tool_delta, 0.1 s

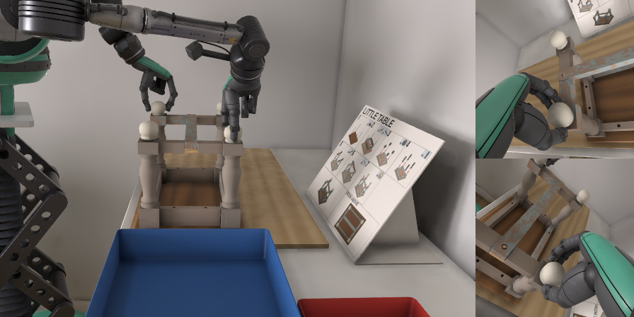R -4 212 953, 0 100 0, -14 0 99, 35, tips 14 22 124, 24 70 126, 7 73 125, -10 41 58, -22 41 52. L -204 213 1230, 1 100 0, -89 0 -45, 34, tips 13 -20 124, 24 -71 125, 6 -68 125, -10 -41 57, -22 -41 52. Base. Camera 459, 1 27 96, 100 -4 0

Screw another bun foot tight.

R499497500501500447503t500498500i500501500m500501500r500500500l500500500 L501501500499500449503t501501500i500497500m500497500r500500500l500500500 B500500500
